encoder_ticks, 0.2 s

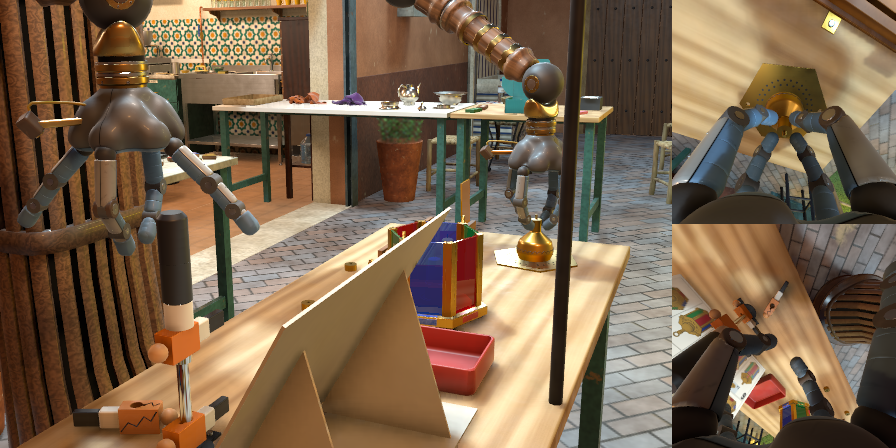R joints 89 89 -118 133 69 -71 -56, 416 -427 238, 0 0 -100, -25 97 0, 35, tips 0 -27 179, 146 0 157, 0 27 179, -146 0 158. L joints 50 78 -118 70 87 -59 3, 731 444 87, 0 0 -100, -94 35 0, 30, tips 0 24 179, 26 0 179, 0 -25 179, -26 0 179. Torso joints 521. Base. Camera 1033 -1124 474, -43 87 -24, 90 44 -2
3060,3060,707,3565,2833,1243,1407,35,0,-27,179,146,0,157,0,27,179,-146,0,158,2621,2931,703,2847,3038,1375,2084,30,0,24,179,26,0,179,0,-25,179,-26,0,179,521,0,0,2048

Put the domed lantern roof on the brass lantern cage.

3060,3060,707,3565,2833,1243,1407,34,0,-27,179,146,0,158,0,27,178,-146,0,157,2620,2924,703,2842,3033,1380,2083,19,0,18,179,20,0,179,0,-19,179,-21,0,179,521,0,0,2048
